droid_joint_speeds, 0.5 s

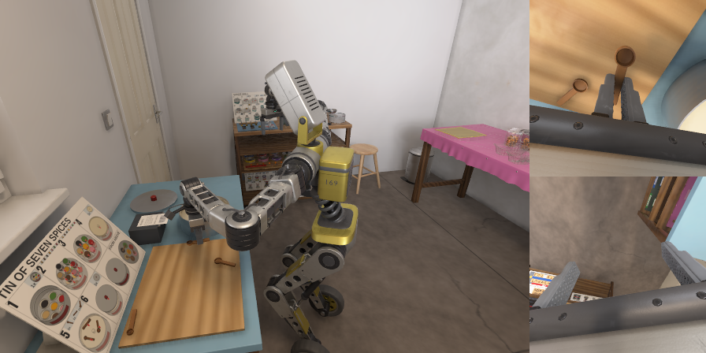R joints 141 72 -108 111 -64 113 -107, 330 -340 1077, 0 0 -100, 53 85 0, 110. L joints 78 87 -76 120 -90 92 71, 337 384 881, 0 1 -100, 63 -78 0, 11. Torso joints 328. Base. Camera -204 1027 1508, 36 -83 -43, -92 -38 -4

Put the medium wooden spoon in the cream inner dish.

[0.00, 0.00, 0.00, 0.00, 0.00, 0.00, 0.00, 0.00, 0.28, -0.71, -0.08, -0.02, 0.08, 0.20, 1.22, 1.00, -0.001, 0.000, 0.000, 0.000]
